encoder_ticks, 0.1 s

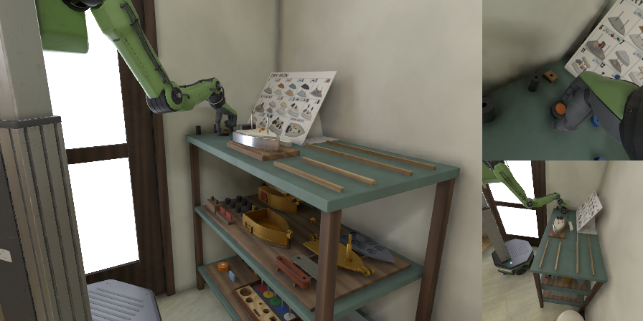R joints 24 10 76 -64 24, 630 -257 818, 5 9 -99, 92 -40 1, 30, tips 15 15 125, 15 78 125, 6 44 75, -10 40 66. Torso joints 736. Base. Camera -615 -801 1050, 90 34 -26, 35 -94 -1
2325,2162,2911,1325,2326,30,15,15,125,15,78,125,6,44,75,-10,40,66,736,0,0,2048

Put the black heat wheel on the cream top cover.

2325,2162,2906,1330,2327,30,15,15,125,15,78,125,6,44,75,-10,41,67,736,0,0,2048
